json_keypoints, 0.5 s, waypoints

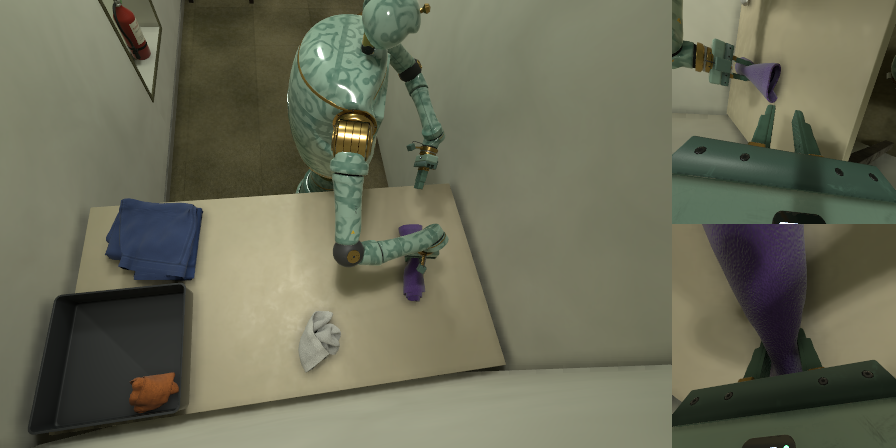R 361 -371 23, -1 0 -100, -99 -12 2, 32. L 355 -84 81, -8 -85 -52, -15 52 -84, 25. Base. Camera 20 -831 1186, 3 43 -90, 99 14 10
{"right": {"points": [362.7, -370.3, 142.6, 386.7, -367.5, 22.2, 335.2, -373.6, 23.0]}, "left": {"points": [364.8, 18.2, 143.2, 351.7, -72.4, 62.5, 358.4, -95.8, 100.0]}, "base": [0.0, 0.0, 0.000]}

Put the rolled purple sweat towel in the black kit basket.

{"right": {"points": [357.2, -370.6, 182.5, 380.8, -367.7, 62.4, 332.9, -373.0, 62.6]}, "left": {"points": [364.9, 18.1, 143.2, 351.7, -72.5, 62.4, 358.4, -95.9, 100.0]}}
